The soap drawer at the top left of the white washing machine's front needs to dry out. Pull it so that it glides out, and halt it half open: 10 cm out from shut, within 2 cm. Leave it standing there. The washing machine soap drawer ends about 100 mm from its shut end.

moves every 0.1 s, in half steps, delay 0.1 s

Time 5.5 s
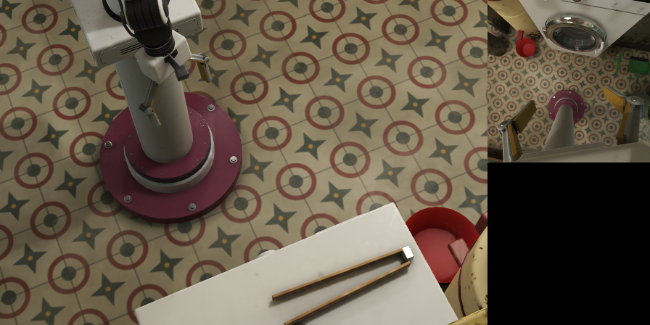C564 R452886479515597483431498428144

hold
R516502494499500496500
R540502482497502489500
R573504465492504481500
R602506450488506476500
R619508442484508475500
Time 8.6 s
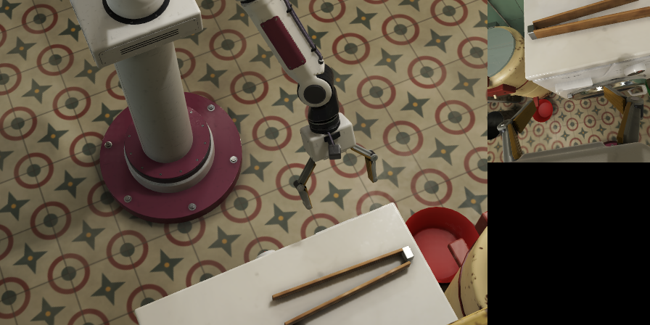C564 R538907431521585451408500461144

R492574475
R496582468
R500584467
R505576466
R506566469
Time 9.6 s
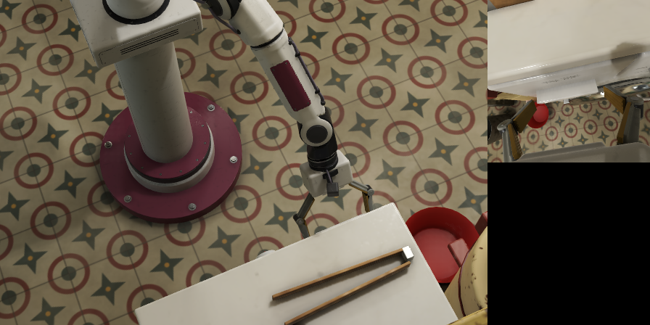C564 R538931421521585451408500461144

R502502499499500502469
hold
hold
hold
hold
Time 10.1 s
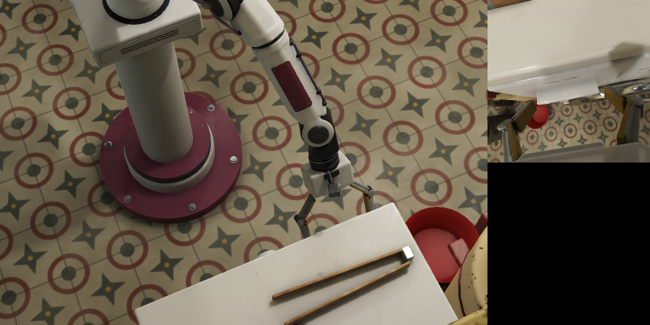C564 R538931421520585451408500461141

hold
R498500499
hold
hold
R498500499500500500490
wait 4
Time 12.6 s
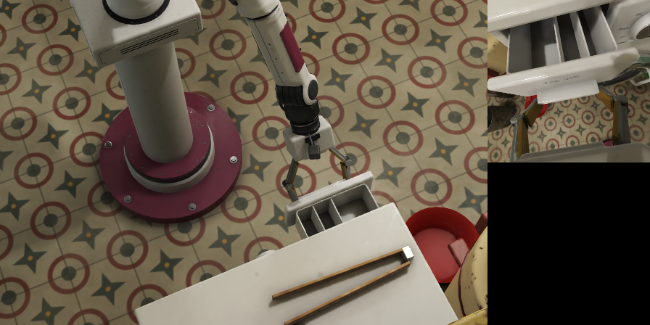C564 R529931443521585451408500461119

hold
hold
hold
hold
R500502500500500500524
hold
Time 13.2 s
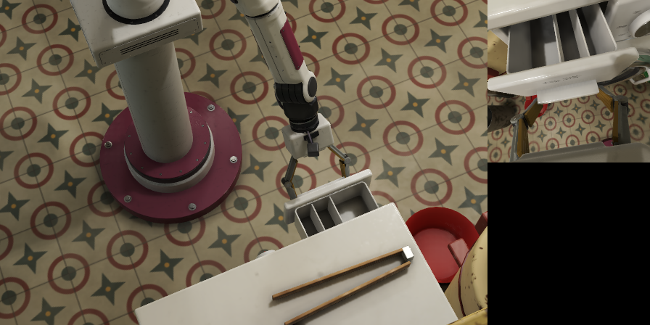C564 R528931444521585451408500461120

hold
hold
hold
hold
R499492504
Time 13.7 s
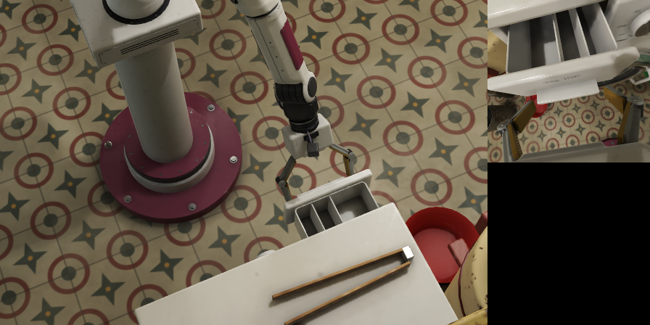C564 R528931444521585451408500461144

R495482511
R490464524
R484448539
R478438552
R474436561
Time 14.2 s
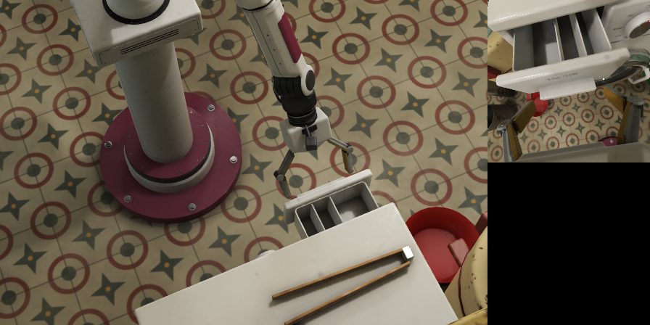C564 R527928447521585451408500461144

R474442561
R476454552
R484470537
hold
R496496509
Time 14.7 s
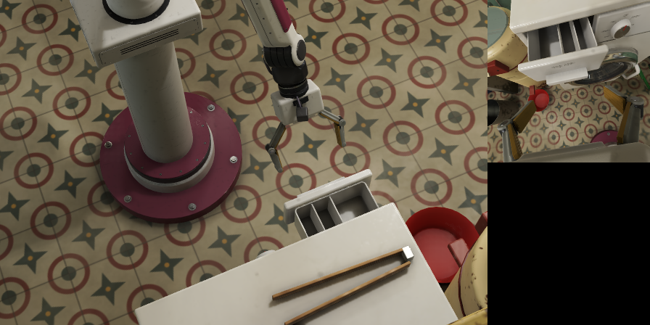C564 R523915458521584451408500461144

hold
hold
hold
hold
hold
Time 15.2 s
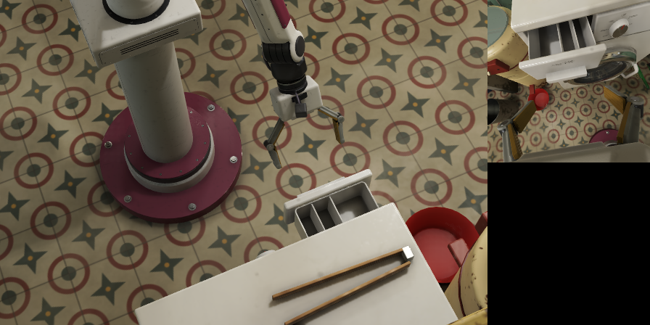C564 R522915459521585451408500461144

hold
hold
hold
hold
hold
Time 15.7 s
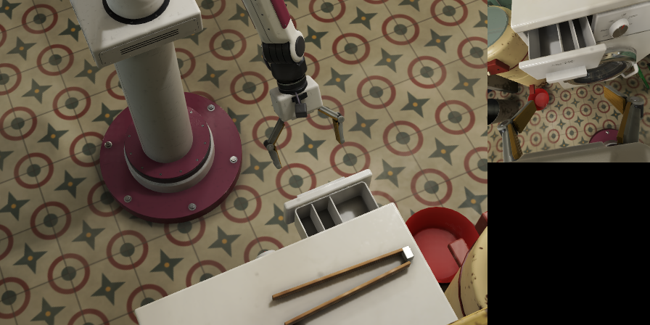C564 R522915459521585451408500461144

done
